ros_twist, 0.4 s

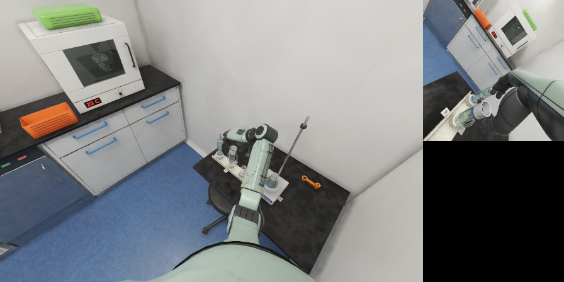R 722 161 199, 28 8 -96, 24 96 15, 65, tips 19 14 148, 31 98 150, 8 99 150, -14 48 80. Base. Camera 104 32 883, 64 27 -72, 39 -92 0

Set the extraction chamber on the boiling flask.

twist: {linear: {x: -0.001, y: -0.001, z: -0.072}, angular: {x: 0.01, y: -0.01, z: 0.00}}
gripper: {position: 0.050}
thumb: {thumb_x: 0.000, thumb_y: 0.010, thumb_z: 0.000}
index: {index_x: 0.000, index_y: -0.015, index_z: 0.000}
middle: {middle_x: 0.000, middle_y: -0.015, middle_z: 0.000}
ring: {ring_x: 0.000, ring_y: 0.000, ring_z: 0.000}
cmd_vel: {linear: {x: 0.000, y: 0.000}, angular: {z: 0.000}}
